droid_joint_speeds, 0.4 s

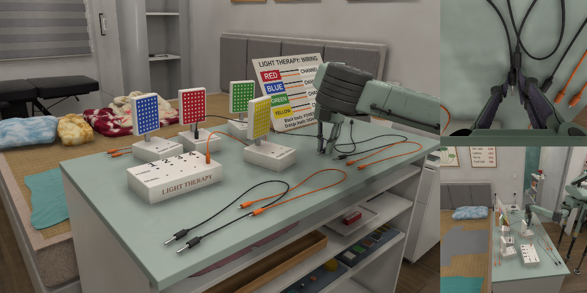R joints -52 104 90 110 77 88 17, 687 -23 860, -1 5 -100, -97 -25 0, 18. Torso joints 618. Base. Camera 51 897 1272, 74 -57 -36, -61 -80 1

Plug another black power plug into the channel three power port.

[-0.07, 0.00, -0.01, 0.03, 0.00, 0.00, 0.04, 1.00, 0.000, 0.000, 0.000, 0.000]
